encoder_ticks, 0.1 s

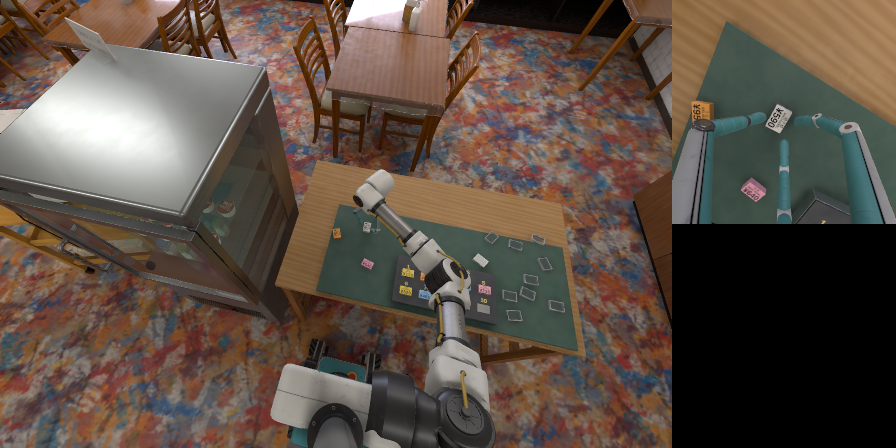R joints 61 9 -69 71 57 -93 145, 656 6 50, 2 1 -100, 0 -100 -1, 45, tips 0 -38 199, 22 12 199, -21 13 199. Torso joints 421. Base. Camera 50 11 1129, 47 11 -88, 23 -97 0
2747,2151,1266,2853,2691,989,3698,45,0,-38,199,22,12,199,-21,13,199,421,0,0,2048

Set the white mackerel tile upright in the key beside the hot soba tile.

2747,2147,1264,2844,2691,991,3694,46,0,-38,199,22,13,199,-21,13,199,421,0,0,2048
